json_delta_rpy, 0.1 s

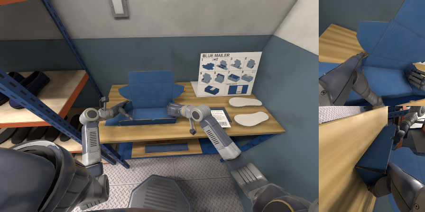R 546 -3 28, 71 4 -70, -14 99 -9, 9, tips 14 35 123, 21 59 125, 4 59 125, -13 58 122, -28 57 109. L 476 238 56, 18 -84 -51, -92 -33 22, 96, tips 20 34 109, 21 -130 107, 4 -125 115, -13 -122 112, -29 -115 94. Base. Camera 108 14 589, 63 11 -77, 17 -99 0

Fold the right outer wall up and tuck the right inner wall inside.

{"right": {"position": {"x": 3.5, "y": 2.1, "z": 0.5}, "rotation": {"roll": 0.1, "pitch": -1.1, "yaw": 1.2}, "grip": 0.14, "thumb": {"thumb_x": 0.2, "thumb_y": -1.1, "thumb_z": 0.2}, "index": {"index_x": 0.0, "index_y": 1.2, "index_z": 0.1}, "middle": {"middle_x": 0.0, "middle_y": 1.1, "middle_z": 0.1}, "ring": {"ring_x": 0.0, "ring_y": 1.4, "ring_z": 0.0}, "little": {"little_x": 0.0, "little_y": 1.2, "little_z": 0.0}}, "left": {"thumb": {"thumb_x": -0.6, "thumb_y": -0.5, "thumb_z": 1.6}, "middle": {"middle_x": 0.0, "middle_y": -2.5, "middle_z": -1.7}, "ring": {"ring_x": -0.2, "ring_y": -1.3, "ring_z": -0.9}}}
